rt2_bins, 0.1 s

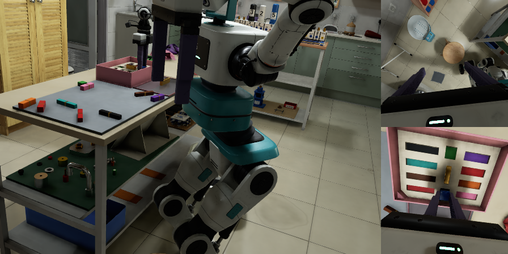R 144 -635 85, 0 0 -100, -72 -70 0, 29. L 405 472 324, 0 0 -100, 0 -100 0, 128. Base. Camera 629 1069 508, -39 -84 -38, -92 38 10

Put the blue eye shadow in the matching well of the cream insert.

0 128 128 125 128 128 128 204 128 128 128 128 128 128 0 128 128 128
